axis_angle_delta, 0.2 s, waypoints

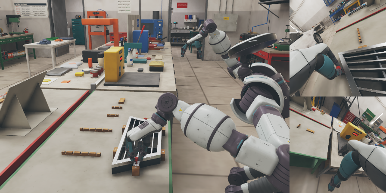R 582 -444 1196, 0 0 -100, 100 0 0, 119, tips 21 -14 152, 30 130 154, 6 130 155. L 502 666 946, 5 5 -100, -68 -73 -7, 1, tips 21 -43 153, 24 -74 155, 9 -55 79. Base. Camera 109 1454 1489, 40 -86 -31, -91 -42 0

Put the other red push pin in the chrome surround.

right position: 0.0 0.0 0.0; thumb: 0.0 0.0 0.0; index: 0.0 0.0 0.0
left position: 0.0 0.0 -0.6; rotation: -0.09 -0.91 -0.41 0.1; gripper: 0.0; thumb: 0.1 -1.2 -0.4; index: 0.2 1.2 -0.4; middle: 0.0 0.0 0.0
base: 0.0 0.0 0.0
